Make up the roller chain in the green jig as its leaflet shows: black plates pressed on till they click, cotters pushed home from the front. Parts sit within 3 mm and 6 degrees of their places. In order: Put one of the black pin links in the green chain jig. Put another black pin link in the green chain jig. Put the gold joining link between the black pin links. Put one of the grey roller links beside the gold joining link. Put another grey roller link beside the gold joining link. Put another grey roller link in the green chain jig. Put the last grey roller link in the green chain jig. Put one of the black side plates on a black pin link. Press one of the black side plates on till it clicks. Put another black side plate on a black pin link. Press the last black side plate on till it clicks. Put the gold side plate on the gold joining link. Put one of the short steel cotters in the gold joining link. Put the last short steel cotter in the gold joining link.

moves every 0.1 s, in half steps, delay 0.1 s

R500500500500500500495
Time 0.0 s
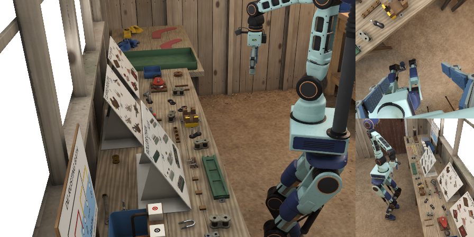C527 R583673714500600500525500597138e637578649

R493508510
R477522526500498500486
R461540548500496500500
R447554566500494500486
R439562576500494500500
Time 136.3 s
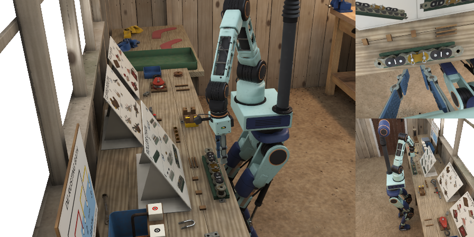C527 R535715600506600501480500598047e556587663

R534448520
R527460513502500499500
R516478508
hold
hold
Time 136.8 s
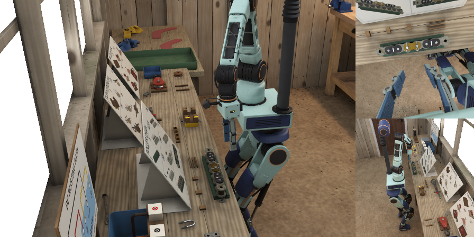C527 R542704604507600501480500598060e562583670

hold
hold
hold
hold
hold
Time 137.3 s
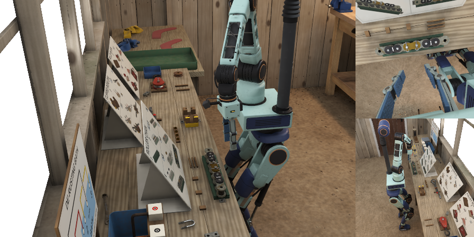C527 R542705604507600501480500598060e562584670

hold
hold
hold
hold
hold
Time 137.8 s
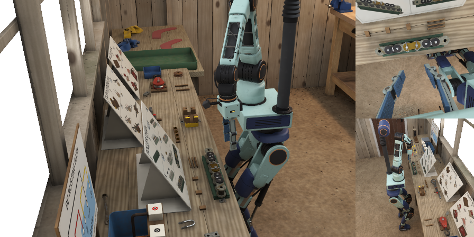C527 R542705603507600501480500598060e562584670

done
